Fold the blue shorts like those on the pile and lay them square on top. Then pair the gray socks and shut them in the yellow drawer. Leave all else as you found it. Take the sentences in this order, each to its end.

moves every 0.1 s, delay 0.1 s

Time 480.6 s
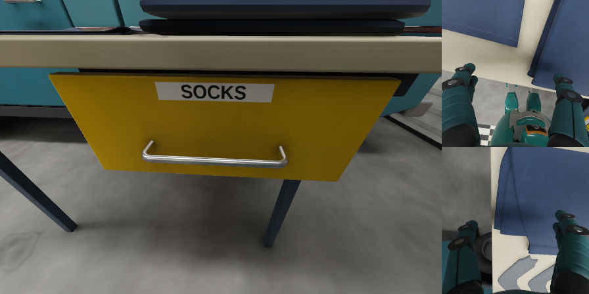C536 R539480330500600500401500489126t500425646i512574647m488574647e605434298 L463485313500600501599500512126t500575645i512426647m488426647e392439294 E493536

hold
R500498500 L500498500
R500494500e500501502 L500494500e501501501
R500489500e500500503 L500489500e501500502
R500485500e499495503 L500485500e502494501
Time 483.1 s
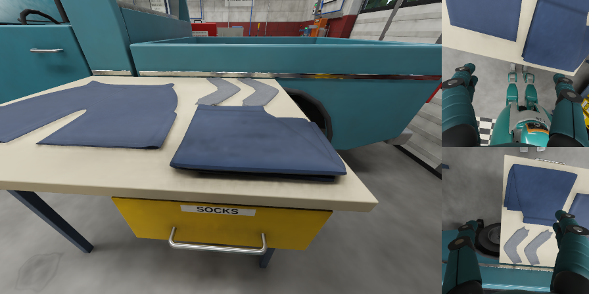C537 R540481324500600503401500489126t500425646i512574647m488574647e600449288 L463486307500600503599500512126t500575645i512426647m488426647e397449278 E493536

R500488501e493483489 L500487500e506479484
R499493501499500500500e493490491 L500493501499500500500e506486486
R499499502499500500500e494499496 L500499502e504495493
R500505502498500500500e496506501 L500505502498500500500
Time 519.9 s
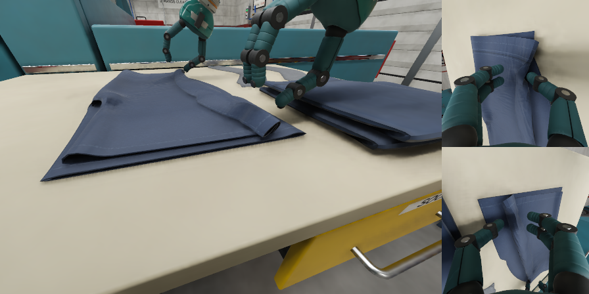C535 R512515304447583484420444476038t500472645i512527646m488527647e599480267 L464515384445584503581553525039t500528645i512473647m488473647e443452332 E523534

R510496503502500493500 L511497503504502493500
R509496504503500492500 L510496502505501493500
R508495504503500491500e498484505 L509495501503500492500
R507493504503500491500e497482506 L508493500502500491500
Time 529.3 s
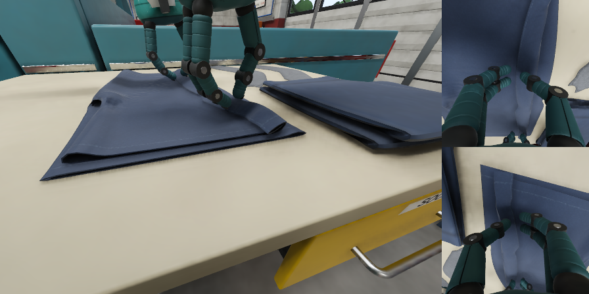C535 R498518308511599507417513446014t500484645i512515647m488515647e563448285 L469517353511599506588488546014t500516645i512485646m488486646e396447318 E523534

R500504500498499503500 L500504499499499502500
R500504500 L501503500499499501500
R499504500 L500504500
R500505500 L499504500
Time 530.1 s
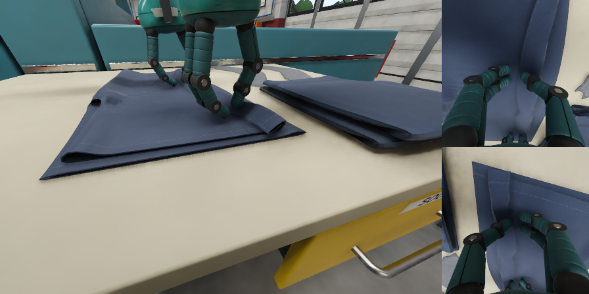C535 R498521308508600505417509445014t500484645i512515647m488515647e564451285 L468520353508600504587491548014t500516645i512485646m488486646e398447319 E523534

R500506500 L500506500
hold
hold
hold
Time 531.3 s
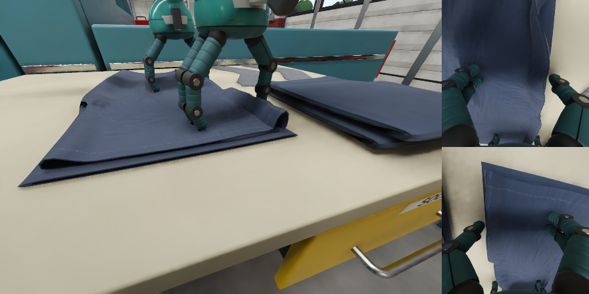C535 R500524309502600501417502445114t500434641i512566642m488565642e568454284 L471523354502600501588498548126t500572641i512427641m488427641e404448323 E523534

R502500502t500514504i500494502m500499501 L503500502500500500500t500487505i500505503m500502502
R502500501t500513504i500484505m500485505 L503500501t500490503i500518506m500517506
R503500502t500507502i500482505m500483505 L503500501i500520507m500520507
R503500502t500503501i500486504m500485504 L503500502500500501500i500515504m500516504
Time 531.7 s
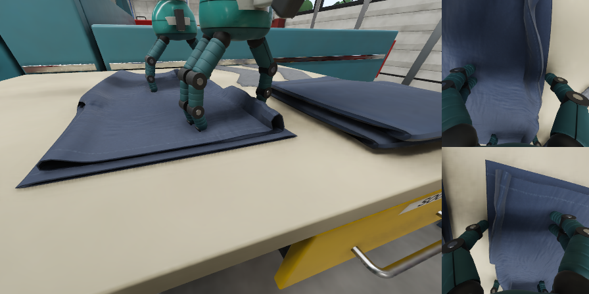C535 R501524310501600501417502444094t500448645i512558645m488559645e569454284 L472523354502600501588498548108t500559645i512434644m488433644e405449324 E523534

R504501502i500489502m500488502 L503500502i500512503m500512503
R504501503t500497500i500495501m500493501 L503501502t500496502i500512503m500512503
R504502503t500498501i500493501m500493501 L503501502t500481502i500521502m500521502
R503502502t500515500i500483500m500482500 L504502502t500467499i500529500m500530500
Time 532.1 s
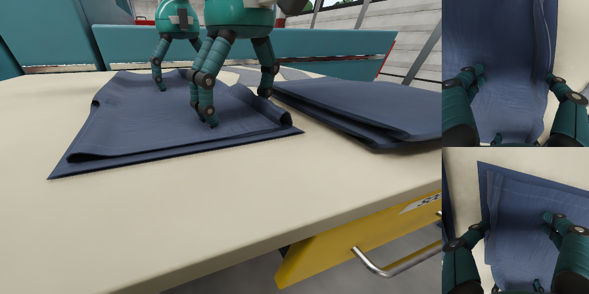C535 R502524310501600501417501444087t500446646i512550647m488551646e570454284 L473522355500600501588499548091t500553647i512446647m488446647e407449325 E523534

R503502502t500530497i500473497m500472498 L504503502500500499500t500472497m500525499
R504502503 L504503502t500484496i500517498m500517498
R504502503t500514497i500485498 L503503502t500496498i500509498m500509498
R503502503500500500500t500508498i500487499m500487499 L503502502t500492498i500515498m500515498
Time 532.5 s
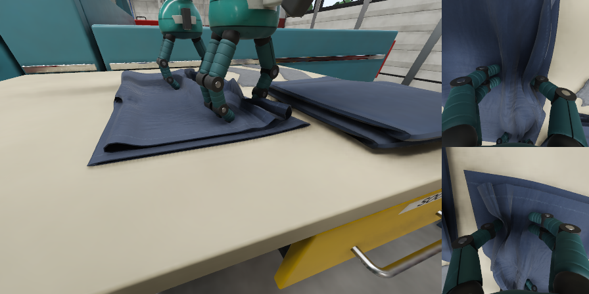C535 R503524311501600501417501444035t500473643i512526644m488526645e571454284 L474523356500600501588499548041t500527644i512469646m488469646e408449325 E523534

R503501502t500503500i500491500m500492500 L503502502t500496499i500511499m500510499
R503500502t500500501i500495501m500495501 L504502503t500499500i500507500m500507500
R503501502i500498501m500497501 Lt500501501i500504501m500503501
R503501502i500499501 L503501502500500500500t500502501i500502501
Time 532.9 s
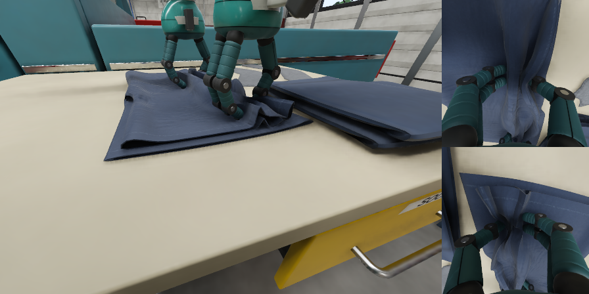C535 R504524312501600501417501444028t500474644i512519645m488520645e572454284 L476523357501600501588499548029t500524644i512478646m488478645e409449326 E523534

R503501502t500499501m500499501 L504502502
Rt500499501i500500501 L504502502
Rt500499501 L503502502t500501501m500501500
L503502502i500501500
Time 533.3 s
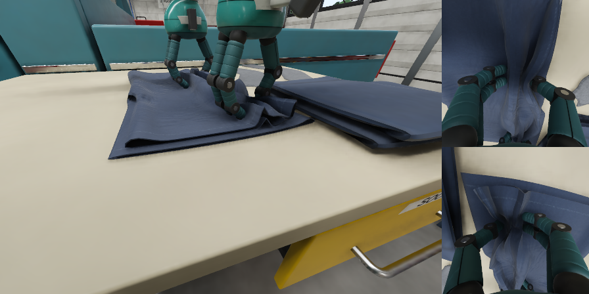C535 R505524312501600501417501444029t500473645i512519646m488520646e572454283 L477523357500600501588499548030t500525645i512478646m488478646e411449326 E523534

R501502501 L503502502
L503502502
hold
hold
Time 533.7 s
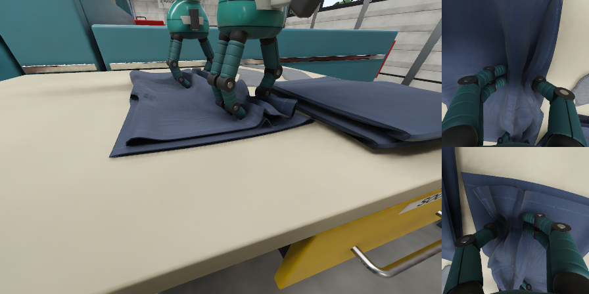C535 R505524312501600501417501444029t500473645i512519646m488520646e572454283 L478522358500600501588499548031t500526645i512478646m488478646e412450327 E523534

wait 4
Lt500501500
Rt500499500
hold
R500501501i500501500m500501500 Lt500501500i500499500m500499500
R500500501t500495500i500508501m500507501 L500500501t500505501i500494501m500494501
R500499500t500491501i500516501m500515501 L500499501t500510500i500487500m500487500
R500498500t500490500i500518500m500517500 L500499500t500511500i500485500m500485500
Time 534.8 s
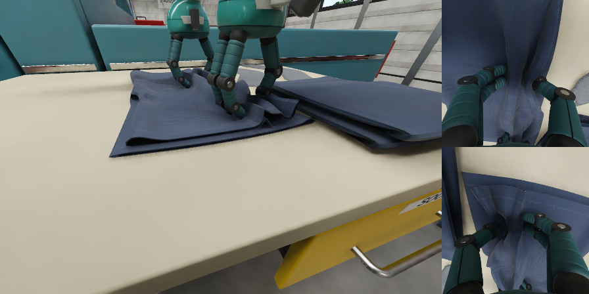C535 R505524313501600501417501444035t500470645i512522646m488522647e572454283 L478522358500600501588499548037t500529646i512475647m488475646e412450327 E523534

R500498500i500516500m500516500 L500498500i500486500m500487500
R500498500i500512499m500512499 L500498500i500490500m500490500
R500498500i500504500m500505500 L500498500t500502500i500496500m500497500
Ri500499500m500500499 Li500501500
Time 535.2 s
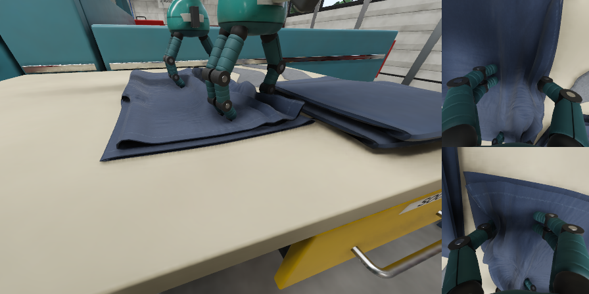C535 R505523312501600501417501444061t500461645i512540646m488540646e572454283 L478521358501600501588499548061t500538646i512460647m488461647e411449327 E523534

R500499500t500501500i500499500m500499500 L500499500i500502500m500502500
R500499500t500505500i500497500m500496500 L500499500
R500498500t500499500i500499500m500499500 L500499500
Rt500499500 L500498500
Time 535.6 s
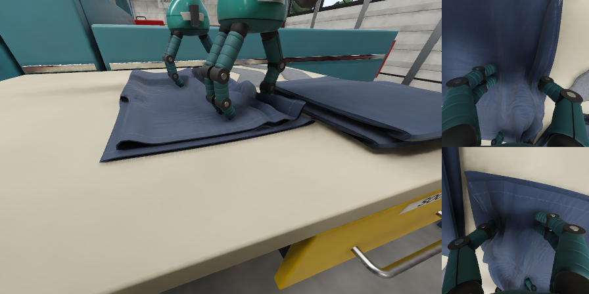C535 R505522312501600501417501444059t500462645i512539646m488539646e572453283 L478521358501600501588499548061t500539646i512461647m488461646e411449326 E523534

R500499500 L500498500
R500498500t500499500 L500498500
R500497500 L500497500
R500496500 L500496500
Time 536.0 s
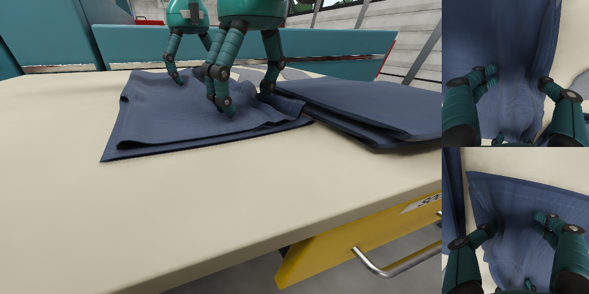C535 R505522312501600501417501444060t500461645i512538646m488538646e572453283 L478520358501600501588499548061t500539646i512462647m488462647e411449326 E523534

R500494500 L500494500
R500491500 L500492500
R499489500 L500489500
R499488500 L500487500
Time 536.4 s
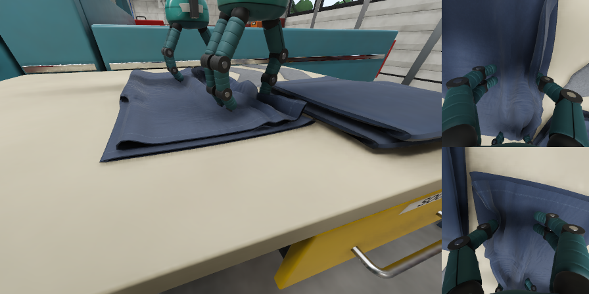C535 R505518312501600501417501444060t500461645i512538646m488538646e572451283 L478517358501600501588499548061t500539646i512462647m488462647e411447326 E523534

R500486500 L500486500
R501484500 L500484500
R500483500e500488498 L500483500
R500482500e499487498 L500483500
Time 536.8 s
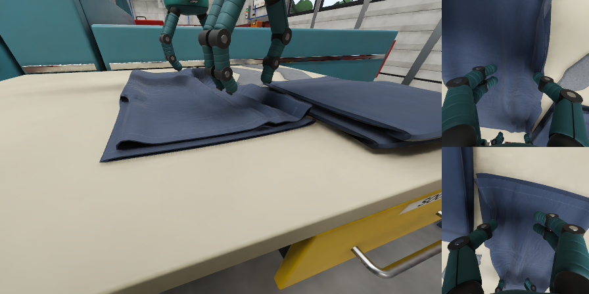C535 R505513312501600501417501444060t500461645i512538646m488538646e573448282 L478511358501600501588499548061t500539646i512462647m488462647e411446326 E523534

R500485500 L500485501
hold
L500499500
hold
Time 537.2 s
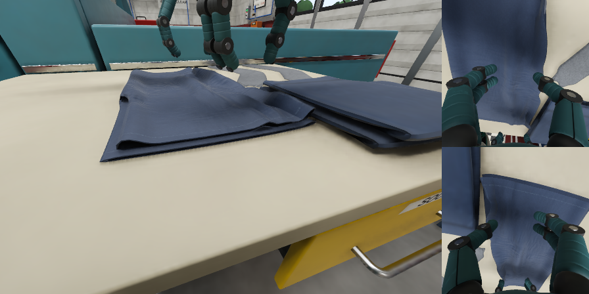C535 R505507313501600501417501445060t500461645i512538646m488538646e572445282 L478505358501600501588499548061t500539646i512462647m488462647e411444325 E523534

hold
B500499502
B498496510
B496491522
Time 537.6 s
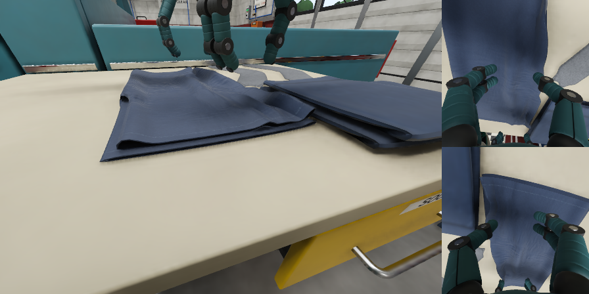C535 R505507312501600501417501444060t500461645i512538646m488538646e572445282 L478505358501600501588499548061t500539646i512462647m488462647e411444325 E523534

B494485535
B492481546
B491477555
B490473563
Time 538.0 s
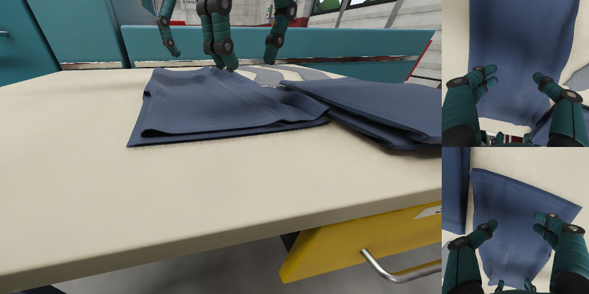C535 R505507312501600501417501444060t500461645i512538646m488538646e573445281 L478505358501600501588499548061t500539646i512462647m488462647e412444328 E523534

B489470569
B488469573
B488468575
B489468576
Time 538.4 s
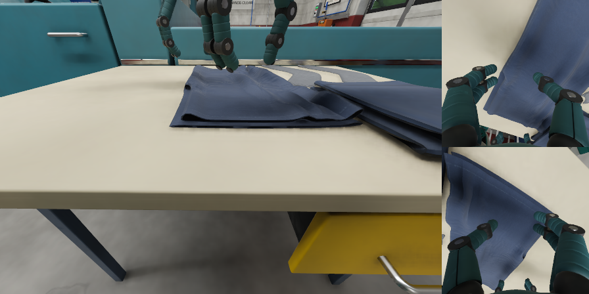C535 R505507312501600501417501444060t500461645i512538646m488538646e572445282 L478505358501600501588499548061t500539646i512462647m488462647e411444325 E523534

B489469574
B489471570
B490473563
B491477555
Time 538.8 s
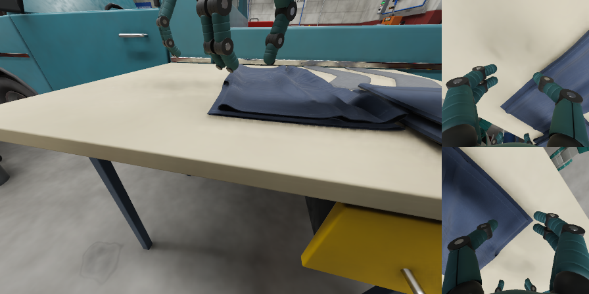C535 R505507312501600501417501444060t500461645i512538646m488538646e572445282 L478505358501600501588499548061t500539646i512462647m488462647e411444325 E523534

B493481546
B494485535
B496490523
B498496511
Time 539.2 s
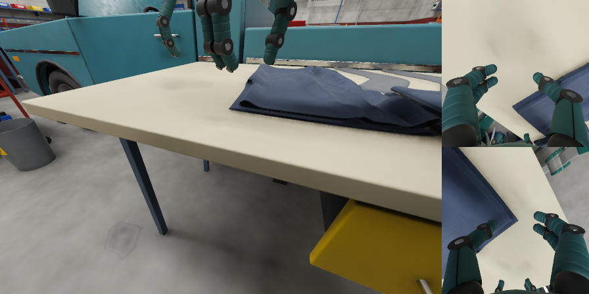C535 R505507312501600501417501444060t500461645i512538646m488538646e572445282 L478505358501600501588499548061t500539646i512462647m488462647e411444326 E523534

hold
hold
hold
hold
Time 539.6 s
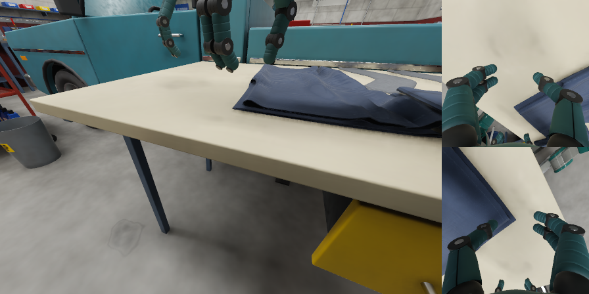C535 R505507312501600501417501444060t500461645i512538646m488538646e572445282 L478505358501600501588499548061t500539646i512462647m488462647e411444325 E523534

hold
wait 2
E488496
E463486
E435475
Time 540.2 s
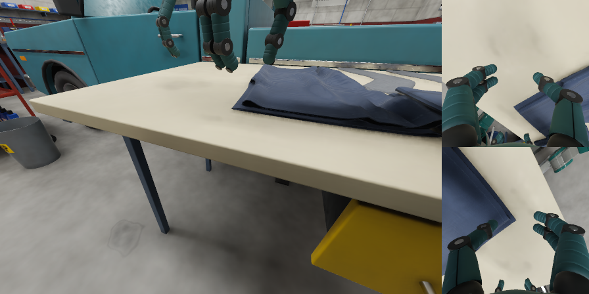C534 R503507313501600501418501442060t500461645i512538646m488538646e571445284 L475506357501600501586499550061t500539646i512462647m488462647e408444323 E521534

E419469
E424472
E449481
hold
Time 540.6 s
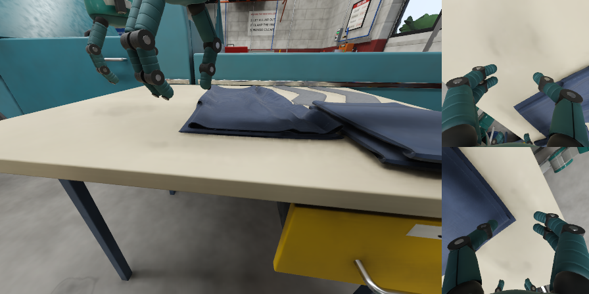C528 R479509311501600501438501422060t500461645i512538646m488538646e553447303 L440508346500600501569499572061t500539646i512462647m488462647e386446295 E505528

hold
hold
hold
hold
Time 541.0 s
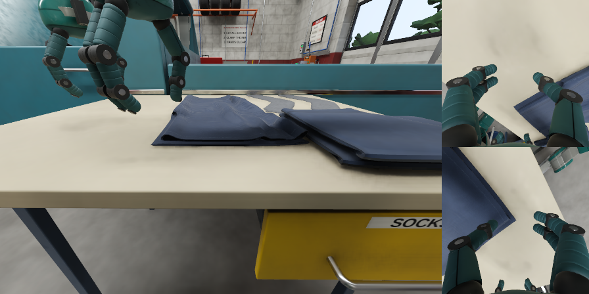C526 R472510309501600501445501416060t500461645i512538646m488538646e546448307 L429508341500600501562499578061t500539646i512462647m488462647e380447284 E500526

hold
R505500506500498500500 L504500502500498500500
R510499512500496500500 L509500505500496500500
R516498519500494500500 L515499508500493500500
R520498524500493500500 L518499510500491500500
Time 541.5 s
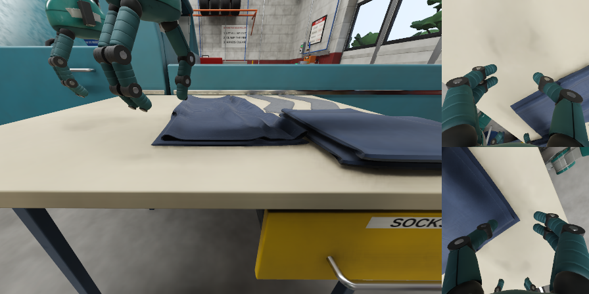C526 R476509314501600501450501414060t500461645i512538646m488538646e550448308 L433508343500600501557499582061t500539646i512462647m488462647e383447287 E500526

R522499527500492500500 L519499511500490500500
R522498527500491500500 L519499511500490500500
R522498527500491500500 L519499510500490500500
R522498527500492500500e515499499 L519499510500491500500
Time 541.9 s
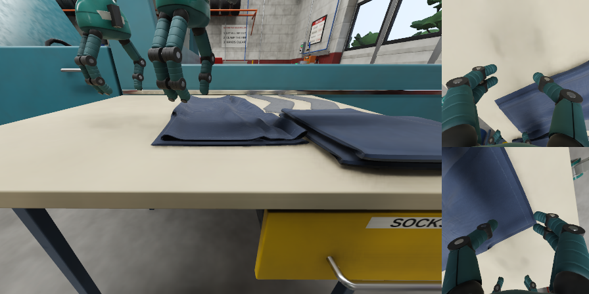C526 R484509324500600501460501408060t500461645i512538646m488538646e556450308 L440508347500600501546499589061t500539646i512462647m488462647e388447292 E500526

R522498526500492500500 L520499510500491500500
R522498526500491500500 L520499510500490500500
R522498527500491500500 L519499511500490500500
R522498527500492500500 L519499511500490500500
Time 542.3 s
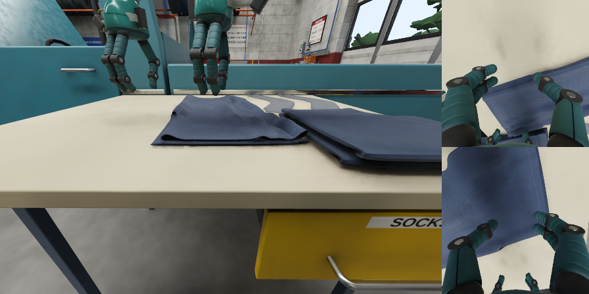C526 R496508338500600500474500403060t500461645i512538646m488538646e564451308 L450507352500600500530500595061t500539646i512462647m488462647e398448298 E500526

R522498526500492500500 L519499511500491500500
R522498526501492500500 L519499510500491500500
R521498526501491500500 L519499510500490500500
R522498527500491499500 L519499511500490500500
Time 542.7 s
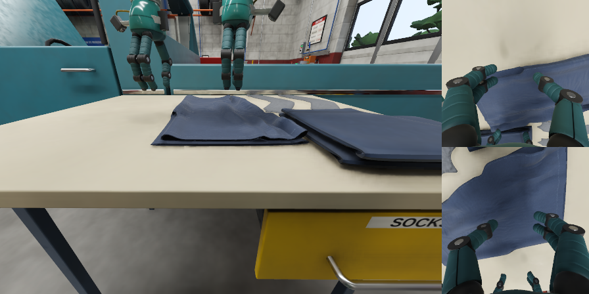C526 R505507349500600500487500401060t500461645i512538646m488538646e567452307 L458507357500600500516500599061t500539646i512462647m488462647e407448303 E500526

R522499527500492499500e501498499 L519499511500490500500
R521499526500492500500 L519499510500491500500
R519498524500492500500 L517499509500492500500
R516499520500493500500 L515499508501493500500
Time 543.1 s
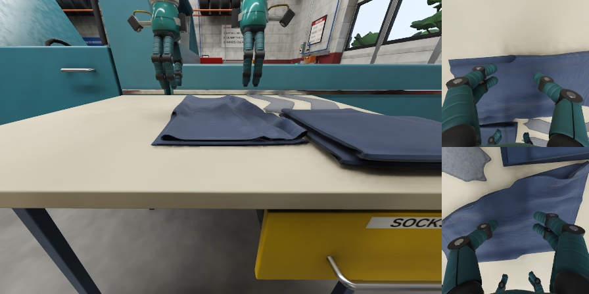C526 R515506360500600500499500400060t500461645i512538646m488538646e566452307 L466506361500600499502501600061t500539646i512462647m488462647e417449306 E500526

R512499515501495500500 L511499507501494500500
R509499510501497500500 L507500505500496500500
R505499505 L504500502500498500500
hold
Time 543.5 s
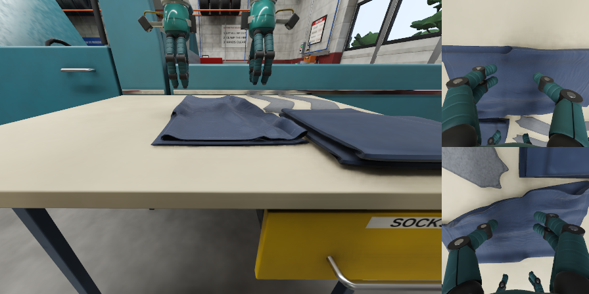C526 R519506365500600500504500400060t500461645i512538646m488538646e566453308 L470506363500600500495500600061t500539646i512462647m488462647e422449307 E500526

hold
hold
R500508499 L500508499
R500516497 L501516499
R500519497 L501519499500501500500
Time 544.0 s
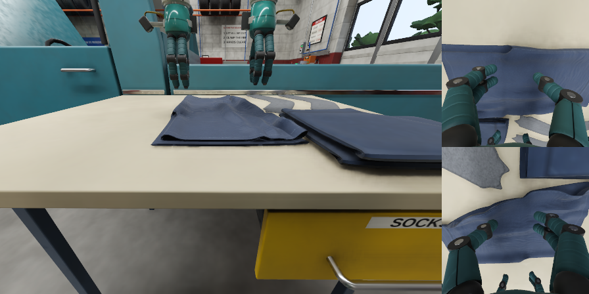C526 R519507365500600500504500400060t500461645i512538646m488538646e566453308 L470507363500600500495500600061t500539646i512462647m488462647e421450307 E500526

R500518498 L501517499
R501517498 L501515499e500505501
R501516498500501500500 L501515499500501500500e501504501
R500515498 L501514500
